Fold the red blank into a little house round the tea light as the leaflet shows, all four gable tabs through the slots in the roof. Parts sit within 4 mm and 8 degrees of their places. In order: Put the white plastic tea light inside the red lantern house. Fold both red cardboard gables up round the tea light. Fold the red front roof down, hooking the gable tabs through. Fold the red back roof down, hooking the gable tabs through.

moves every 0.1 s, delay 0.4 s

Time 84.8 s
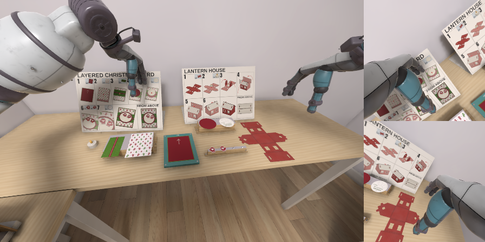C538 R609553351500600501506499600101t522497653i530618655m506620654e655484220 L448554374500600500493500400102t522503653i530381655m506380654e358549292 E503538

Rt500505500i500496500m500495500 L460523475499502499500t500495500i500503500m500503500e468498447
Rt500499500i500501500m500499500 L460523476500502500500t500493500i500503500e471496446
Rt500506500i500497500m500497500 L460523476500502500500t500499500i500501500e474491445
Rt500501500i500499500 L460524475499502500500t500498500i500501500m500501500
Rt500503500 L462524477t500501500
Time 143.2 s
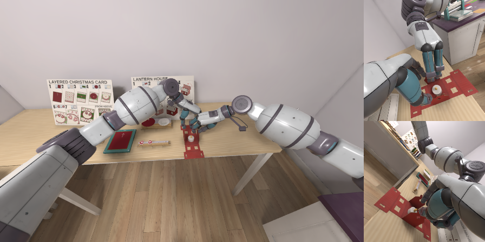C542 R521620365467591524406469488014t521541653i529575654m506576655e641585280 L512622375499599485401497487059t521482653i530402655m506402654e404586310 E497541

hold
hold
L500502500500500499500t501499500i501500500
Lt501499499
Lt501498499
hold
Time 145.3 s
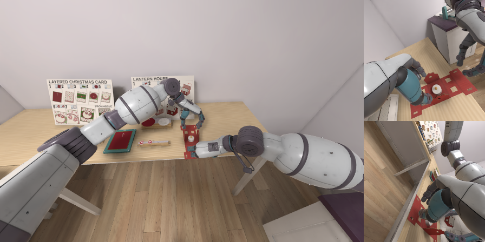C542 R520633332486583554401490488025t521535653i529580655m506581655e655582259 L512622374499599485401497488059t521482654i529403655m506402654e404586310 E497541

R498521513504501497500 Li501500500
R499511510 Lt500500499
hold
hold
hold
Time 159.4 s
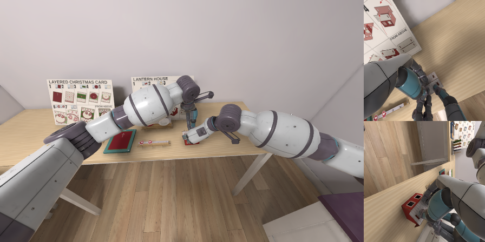C542 R516624360494573568409524466024t522535653i530580654m506580654e641580283 L513621369510591460507459409013t522459653i530425655m506426654e409582314 E497541

R500500500t500498500i500503500m499505500 L500502499t500502500i500498500m499495502
R501495496t500494500i500506500m499509500 L499495501t500505500i500495500m500490502
R504489491t500491500i500509500m499513500 L496487503t500509500i500491500m500485502
R513483488t500489500i500510500m500510500 L487476504t500511500i500490500m500487500
R523480488t500489500i500511500m500509500 L478470501t500511500i500489500m500491499
R532478490498502501500t500489500i500511500m501508500 L471469497502502500500t500511500i500489500m500493499
R536477494495505503500t500492500e524475476 L468471494506504501500t500511500i500489500m500492500e468484491
R537478500491507504500e523474477 L467476490510506501500t500511500i500490500m500491500
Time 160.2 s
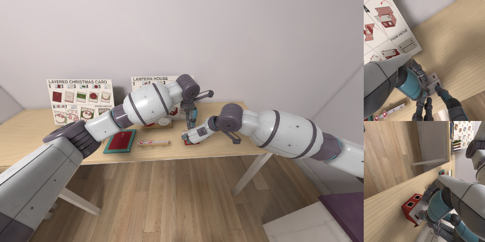C542 R517621357494573568409524466040t521529653i530588654m505591655e643578281 L512618369510591459506459409029t521466653i530418655m506414655e407580314 E497541

R537479504489509505500 L468480487513507502500m500494500
R537481506488510506500 L468485485514508502500
R537481507488510506500 L469485485514509502500
R537481506488510506500 L468485485514508502500
R535482506489510505500 L469485486514508502500
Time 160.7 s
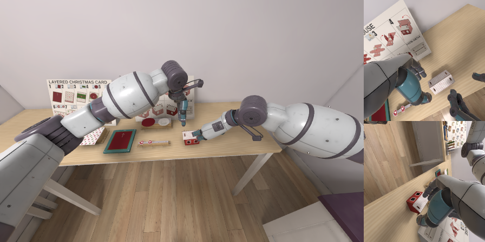C542 R534610354495578563406517472064t521516653i530600654m506600655e655567269 L497604367507595469501469405061t521482653i530401655m506401655e391573309 E497541

R528486505491508504500 L474488488512507502500e467492476
R520490504493506503500 L481492491509505501500
R511495502 L490496495504503501500
R504499501 L496499499
hold
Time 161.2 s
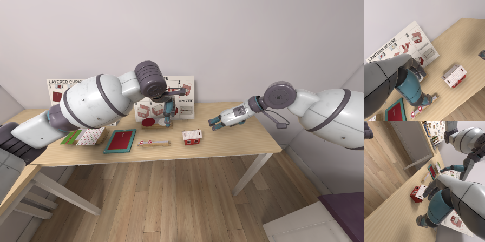C542 R553601356496588546401503487064t521516653i530600654m506600655e660560261 L481596361501600495487495401065t521485653i530400655m506399654e371570296 E497541

hold
hold
hold
hold
hold
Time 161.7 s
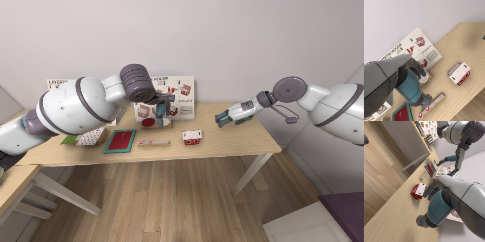C542 R556599357496590542400500490064t521516653i530600654m506600655e661559259 L477595359499600500484500401065t521485653i530400655m506399654e368570293 E497541

hold
hold
hold
hold
hold
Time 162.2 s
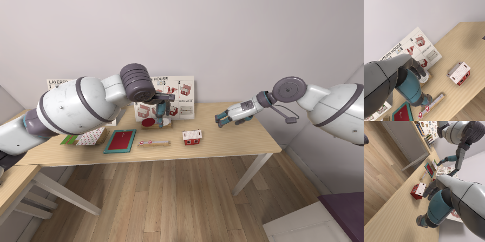C542 R556599357496590543400500490064t521516653i530600654m506600655e661559260 L477595359499600500484500401065t521485653i530400655m506399654e368570293 E497541

hold
hold
hold
hold
hold
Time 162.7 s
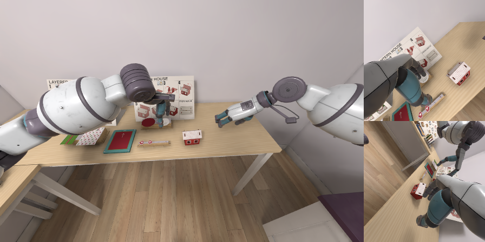C542 R556599357496590543400500490064t521516653i530600654m506600655e661559260 L477595359499600500484500401065t521485653i530400655m506399654e368570293 E497541

done
